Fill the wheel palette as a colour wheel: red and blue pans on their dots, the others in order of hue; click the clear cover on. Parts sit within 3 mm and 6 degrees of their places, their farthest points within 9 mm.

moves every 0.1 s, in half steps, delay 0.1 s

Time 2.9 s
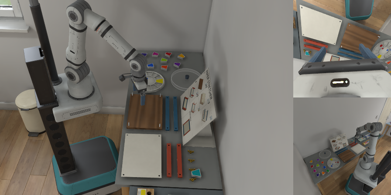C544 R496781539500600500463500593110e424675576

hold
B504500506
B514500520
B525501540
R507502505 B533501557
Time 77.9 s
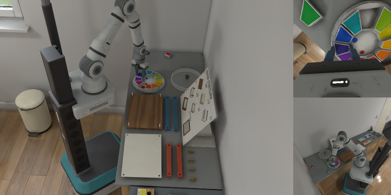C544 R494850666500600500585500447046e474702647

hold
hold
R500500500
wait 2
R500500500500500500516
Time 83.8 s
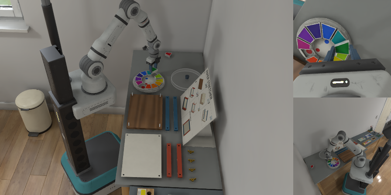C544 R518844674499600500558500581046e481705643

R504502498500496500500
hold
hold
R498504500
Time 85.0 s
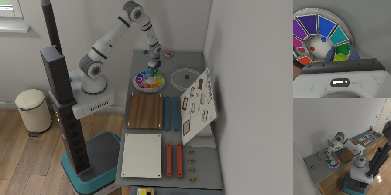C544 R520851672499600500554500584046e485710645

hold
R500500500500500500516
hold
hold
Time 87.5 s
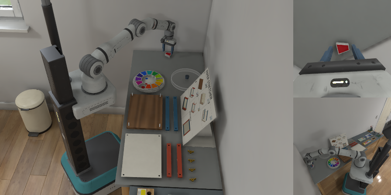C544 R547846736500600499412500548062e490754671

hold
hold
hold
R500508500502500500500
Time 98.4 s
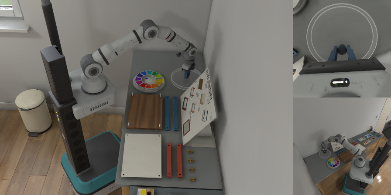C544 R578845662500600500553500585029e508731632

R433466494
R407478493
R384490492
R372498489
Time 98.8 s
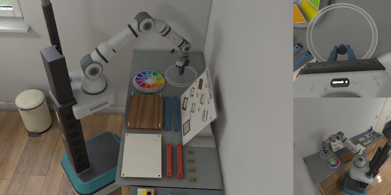C544 R564838661500600500553500585029e500717631

R366500488
R368500488
R368504490
R378508490
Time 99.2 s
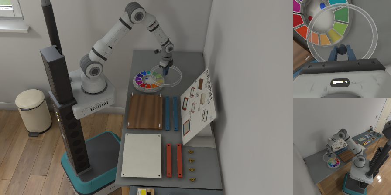C544 R536838658500600500553500585029e487703632

R396510492
R423510493
R449508496
R473506497
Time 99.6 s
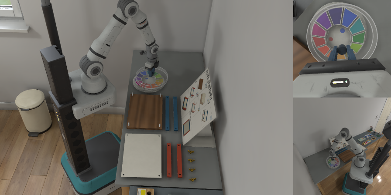C544 R513840657500600500553500585029e479697633

R490502499
hold
hold
R500506500
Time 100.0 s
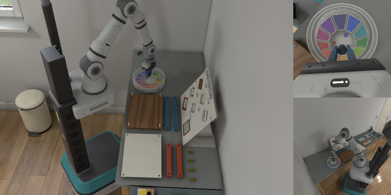C544 R509840656500600500553500585029e478697634

R502516500
R502520500
R500522500
R500520500
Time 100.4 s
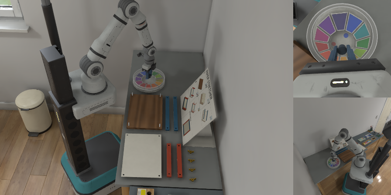C544 R510844656500600500553500585029e479699635

R500518500
R500514500
R500514500
R500518500
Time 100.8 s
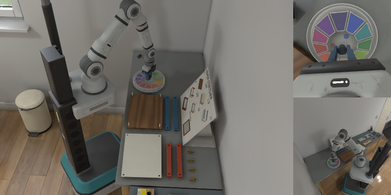C544 R510847656500600500553500585029e482701637

R500522500
R500528500
R500530500
R500530500
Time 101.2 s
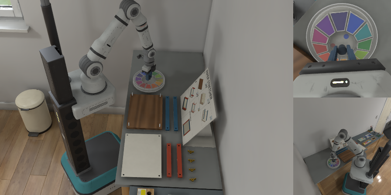C544 R510847656500600500553500585029e482702637

hold
hold
R500520500
R500510500
R500504500
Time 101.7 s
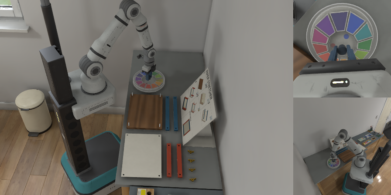C544 R510847656500600500553500585029e482702637

R500498500
hold
hold
hold
R500498500500500500533
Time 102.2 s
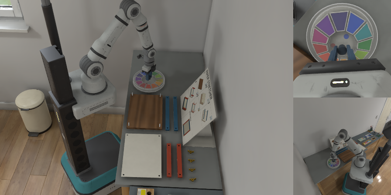C544 R510847656500600500553500585029e482701637

hold
hold
hold
hold
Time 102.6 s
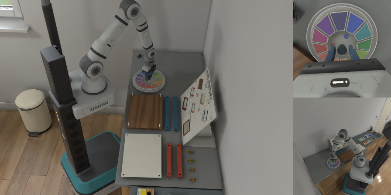C544 R510847656500600500553500585046e482701637

hold
hold
hold
R498490500
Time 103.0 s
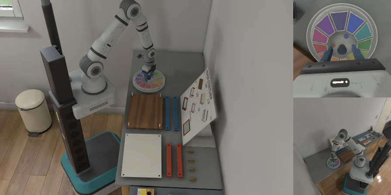C544 R510847656500600500553500585062e482701637

R498476500
R496458497
R489440491
R476430481
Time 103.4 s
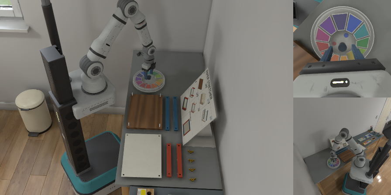C544 R509840656500600500553500585062e478698635

R458428471
R447430464
R445432464
R456444469
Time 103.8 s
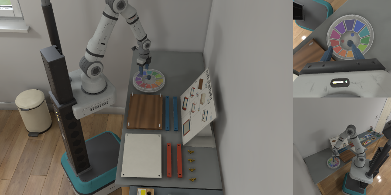C544 R500825650500600500553500585062e464686625

R469462478
R484480488
R496492497
hold
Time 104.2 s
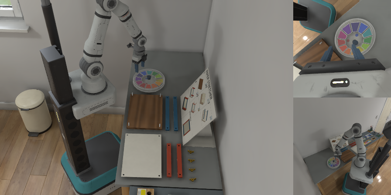C544 R494817645500600500553500585062e453680617

hold
hold
hold
hold
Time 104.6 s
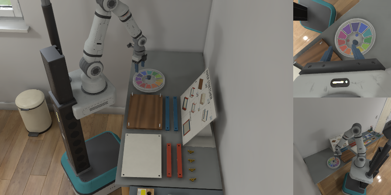C544 R494817645500600500553500585062e453679617

hold
hold
hold
hold
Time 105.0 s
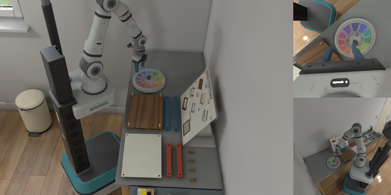C544 R494817645500600500553500585062e453680617

done
